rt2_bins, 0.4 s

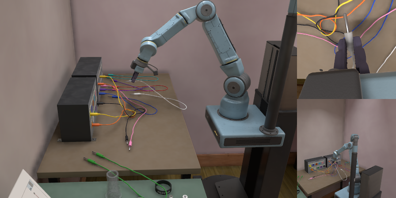R 598 -61 168, 41 4 -91, 11 -99 0, 12. Base. Camera 621 1401 748, -6 -90 -43, -100 7 1

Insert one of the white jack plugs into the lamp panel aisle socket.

0 158 197 128 127 128 119 255 128 128 128
